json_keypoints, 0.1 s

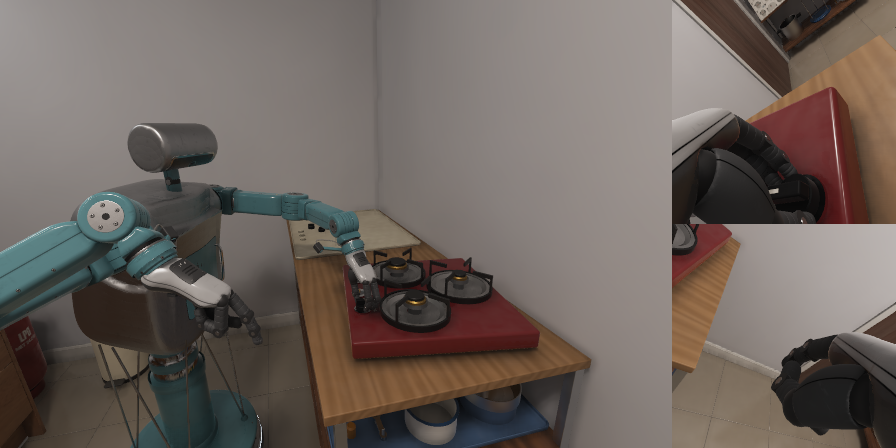R 402 -440 233, 0 0 -100, 99 -17 0, 0, tips 32 78 95, 29 110 121, 5 40 64. L 629 -86 81, 0 0 -100, -58 82 0, 29, tips 15 -24 124, 21 -69 125, 4 -67 125. Base. Camera 626 -828 529, -7 95 -29, 100 6 -5
{"right": {"points": [401.7, -440.0, 353.2, 392.3, -438.5, 233.2, 412.0, -441.8, 233.2], "thumb": [32.4, 77.8, 94.8], "index": [29.4, 110.4, 120.8], "middle": [5.3, 39.9, 64.0]}, "left": {"points": [628.9, -85.1, 200.7, 614.6, -65.6, 80.6, 642.9, -105.9, 80.8], "thumb": [15.3, -24.0, 124.3], "index": [21.1, -69.1, 125.1], "middle": [4.4, -67.2, 124.8]}, "base": [0.0, 0.0, 0.000]}

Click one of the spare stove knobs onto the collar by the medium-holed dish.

{"right": {"points": [402.3, -440.0, 352.9, 392.8, -438.5, 232.9, 412.5, -441.8, 233.0], "thumb": [32.3, 77.8, 94.8], "index": [29.3, 110.3, 120.9], "middle": [5.3, 39.9, 63.9]}, "left": {"points": [629.4, -85.0, 193.2, 619.1, -71.3, 73.2, 638.9, -99.3, 73.2], "thumb": [18.3, -55.4, 113.1], "index": [20.3, -49.3, 118.8], "middle": [4.7, -57.6, 121.8]}}
